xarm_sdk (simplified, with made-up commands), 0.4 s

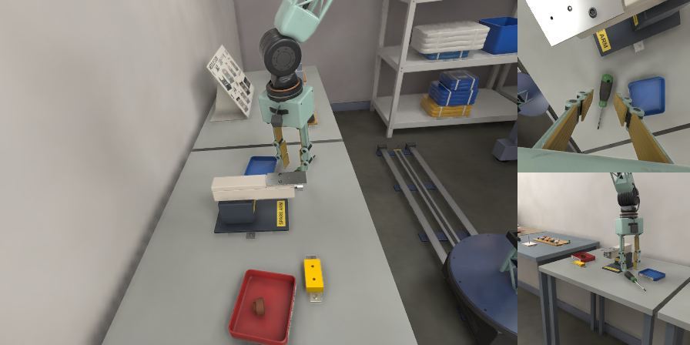R 868 -21 73, -7 -13 -99, 87 -49 0, 54. Camera 882 706 570, 11 -80 -58, -99 -6 -11
arm.set_servo_cartesian([867.7, -20.6, 73.4, 179.8, 8.4, 60.8])
arm.set_gripper_position(262)

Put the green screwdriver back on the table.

arm.set_servo_cartesian([870.7, -14.9, 156.8, 180.1, 8.6, 60.8])
